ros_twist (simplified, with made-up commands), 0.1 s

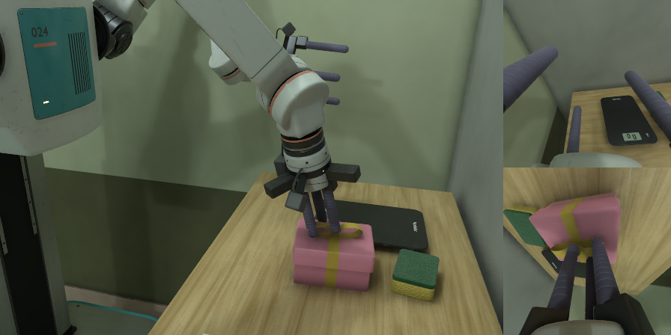R 662 -73 825, 22 22 -95, -71 -63 -31, 27. L 643 230 1028, 100 -2 -7, -1 -99 11, 116. Camera 720 -746 1183, -25 90 -36, 96 27 1

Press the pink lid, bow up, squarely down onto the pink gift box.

right_twist: {linear: {x: 0.001, y: -0.004, z: -0.022}, angular: {x: 0.00, y: 0.00, z: 0.00}}
right_gripper: {position: 0.021}
left_twist: {linear: {x: 0.000, y: 0.000, z: 0.000}, angular: {x: 0.00, y: 0.00, z: 0.00}}
left_gripper: {position: 0.116}
